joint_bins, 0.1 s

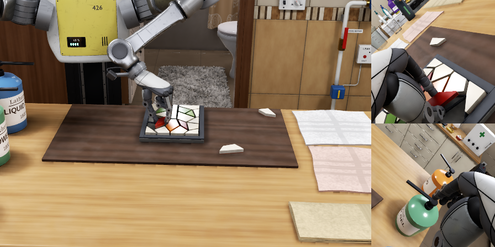R joints 90 69 -45 94 -100 96 -137, 615 -241 320, 0 0 -100, 100 0 0, 104, tips 9 -10 133, 25 112 135, 7 113 135, -11 113 131. L joints 104 50 -110 116 73 -94 149, 649 220 51, 6 12 -99, -45 -88 -13, 7, tips 16 -34 134, 17 -68 136, 7 -48 67, -11 -47 60. Torso joints 617. Base. Camera 2103 88 733, -89 13 -43, 13 99 1

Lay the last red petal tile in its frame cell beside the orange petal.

128 128 128 128 128 128 128 255 128 128 128 128 128 128 128 128 128 128 128 128 128 128 128 128 128 128 128 16 128 131 129 128 125 129 128 129 128 128 128 128 128 128 128 128
